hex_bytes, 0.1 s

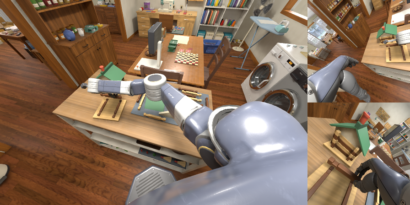R -279 543 499, 1 100 5, 14 -5 99, 11, tips 15 34 124, 24 61 125, 6 59 126, -10 42 56, -22 42 51. L -472 219 159, 0 100 0, 47 0 -88, 96, tips 15 12 123, 21 -106 124, 4 -106 125, -13 -107 122, -28 -104 102. Base. Head -28 51. Camera 646, 0 78 62, 100 0 0

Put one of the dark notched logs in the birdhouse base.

80E7F286E800800800FFF80080080080080080080080080080580E7F78008008008058007FF800800800000800800800800800800800800800800800800800800800800800800800800
